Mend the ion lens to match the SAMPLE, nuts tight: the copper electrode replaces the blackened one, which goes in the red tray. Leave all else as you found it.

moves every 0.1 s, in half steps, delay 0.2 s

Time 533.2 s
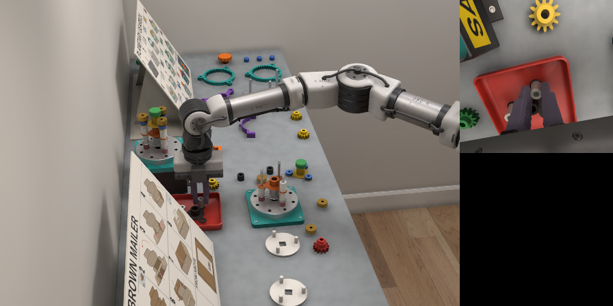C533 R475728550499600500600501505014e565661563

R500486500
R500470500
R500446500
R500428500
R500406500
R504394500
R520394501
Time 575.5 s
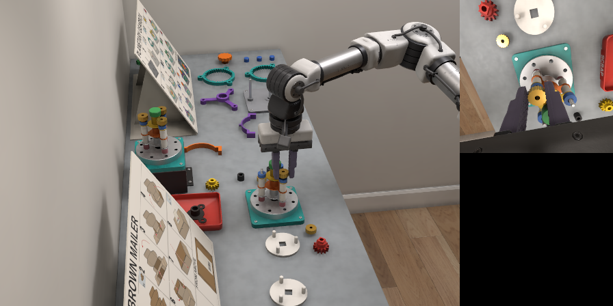C533 R523704541499600500400499506023e602646587

hold
R500500500500500500500
hold
hold
hold
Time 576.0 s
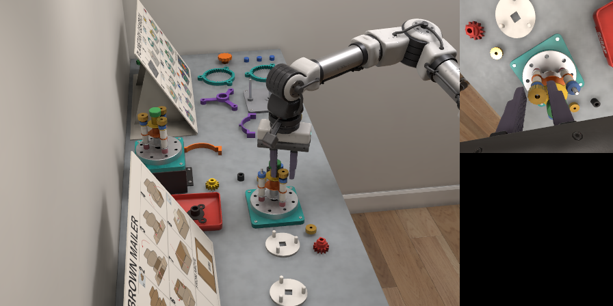C533 R523704541499600500402499521029e602645587

hold
R502502500500454500500
R504502498500408500500
R504502500500384500500
R504500502502382500500
R504500502502382500500
R504500502500382500500
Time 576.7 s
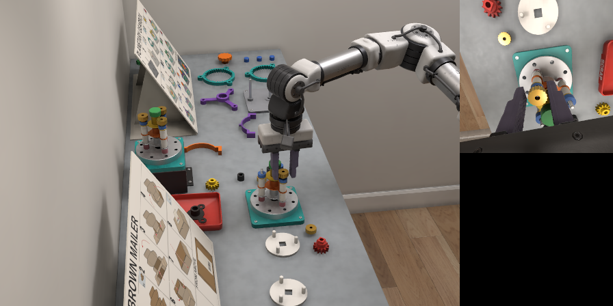C533 R524704541499600500408499461029e602650588

R502500504500382498500
R502500506500388498485
R500500502500428500500
R500500500500478500500
R500500498502542500500
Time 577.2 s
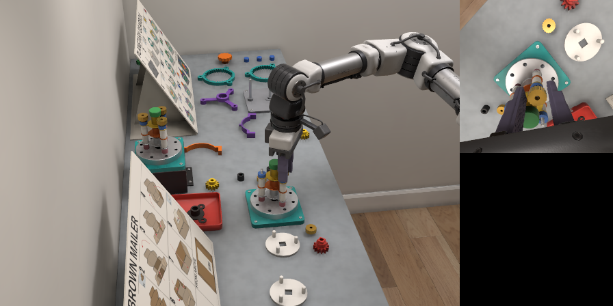C533 R525704542499600500482500402029e602655589

R498500498500588500500
R498500496500614500500
R496500496500620500500
R496500498500620500500
R496500498500620500500
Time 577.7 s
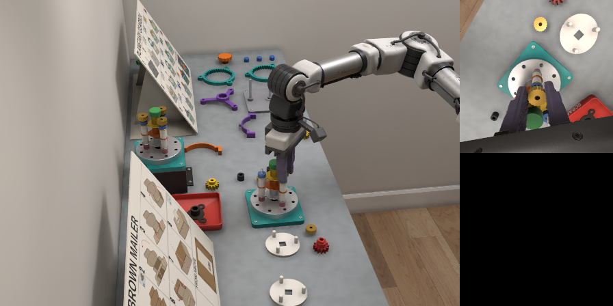C533 R524704542499600500433499426023e602651588

R496500500500618500500
R496500500500612500510
R498500500500574500506
R500500500500524500500
R502500500500460500500
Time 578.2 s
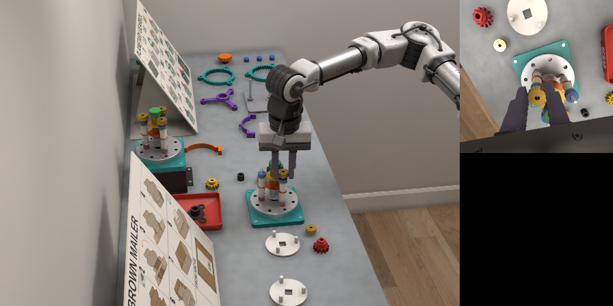C533 R523704541499600500401499517023e602646587

R504500500500412500500
R504500502500386500500
R504500502502380500500
R504500502500380500500
R504500502500380500500
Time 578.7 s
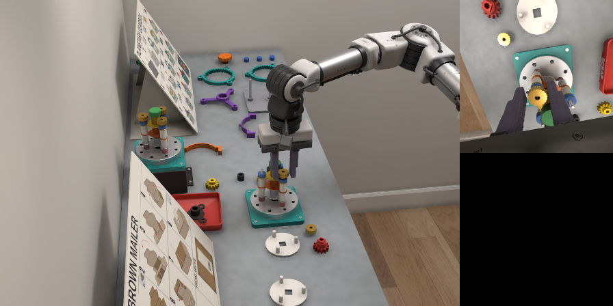C533 R524704541499600500407499463029e602650588

R502500504500380500500
R502500504500386500485
R502500502500426500500
R500500502500478500500
R500500500502542500500
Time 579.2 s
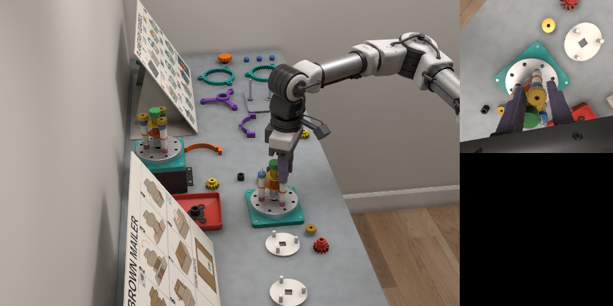C533 R525704542499600500482499402029e602655589

R498502498500590500500
R498500496500614500500
R496500496500618500500
R496500498500620500500
R496500498500620500500
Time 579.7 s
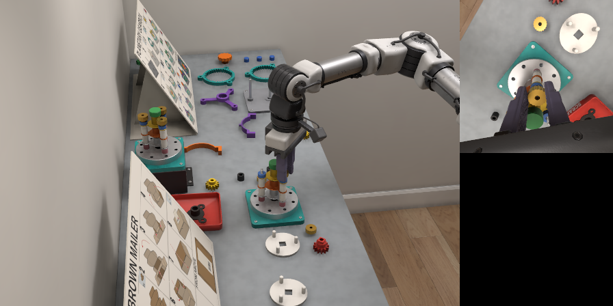C533 R524704542499600500433499426023e602651588

R496500500500620500500
R496500500500612500510
R498500500500574500506
R500500500500524500500
R502500500500460500500
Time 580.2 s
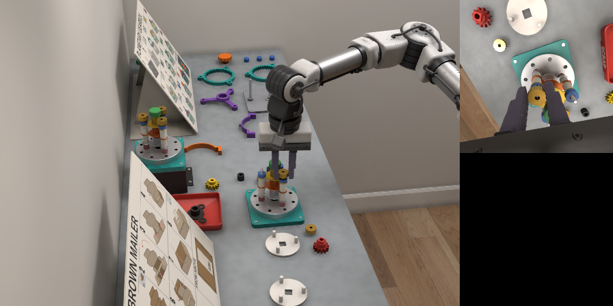C533 R523704541499600500401499517023e602646587

R504500500500410500500
R504500502500384500500
R504500502500380500500
R504500502500380500500
R504500502500380500500
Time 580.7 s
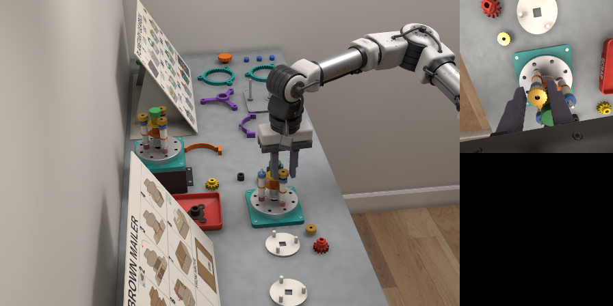C533 R524704541499600500407499462029e602650588

R502500504500380500500
R502502504502388500485
R502500504502428500500
R500500500500478500500
R500500498500542500500
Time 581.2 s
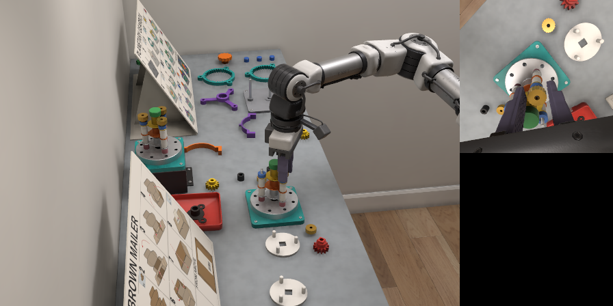C533 R525705542499600500482500402029e602655589

R498502496500588500500
R498502496500614500500
R496502496500620500500
R496502498500620500500
R496502498500618500500
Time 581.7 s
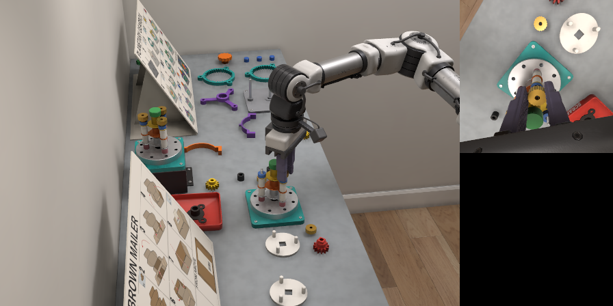C533 R524704542499600500433499426023e602651588

R496502500500618500500
R496502500500612500510
R498500500500574500506
R500500500500524500500
R502500500500460500500
